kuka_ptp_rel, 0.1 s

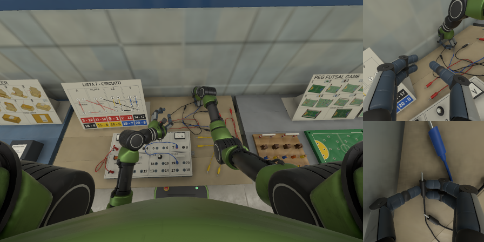R joints -8 23 67 18 -44 156, 689 -103 -1, 13 6 -99, -90 -41 -14, 8, tips 0 -13 129, 12 12 129, -12 11 129. L joints -9 -25 139 39 -73 34, 458 82 217, 92 -23 -33, -37 -78 -50, 23, tips 0 21 145, 12 -19 146, -12 -19 147. Torso joints 637. Base. Head 0 62. Camera 93 0 825, 47 0 -88, 0 -100 0

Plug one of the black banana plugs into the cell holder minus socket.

R: PTP_REL {A1 -0.03, A2 -0.43, A3 2.18, A4 -0.54, A5 -1.62, A6 0.76}
R: GRIP(0.0)
R: SET_thumb({thumb_x 0.0, thumb_y 1.1, thumb_z -1.3})
R: SET_index({index_x 0.0, index_y -1.8, index_z -1.3})
R: SET_middle({middle_x 0.0, middle_y -0.9, middle_z -1.3})
L: PTP_REL {A1 -0.02, A2 -0.10, A3 0.09, A4 0.00, A5 0.05, A6 -0.02}
L: GRIP(22.7)
